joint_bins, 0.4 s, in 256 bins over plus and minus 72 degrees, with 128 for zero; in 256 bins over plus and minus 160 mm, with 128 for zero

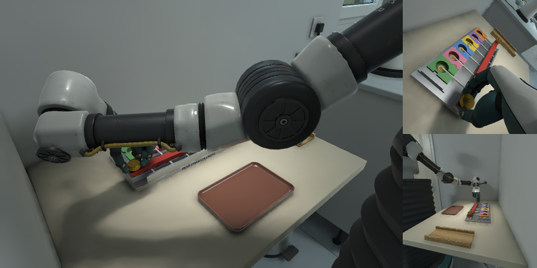R joints 44 2 42 -27 -109 129, 503 -343 57, 1 0 -100, -69 -72 0, 24, tips 15 26 125, 24 65 125, 6 65 125, -10 41 59, -21 41 53. Torso joints 426. Base. Camera 373 118 425, -4 -85 -53, -100 3 2

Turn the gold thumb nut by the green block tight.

102 126 170 112 150 64 88 128 123 128 128 132 128 128 132 128 128 128 128 128 128 128 128 128 128 128
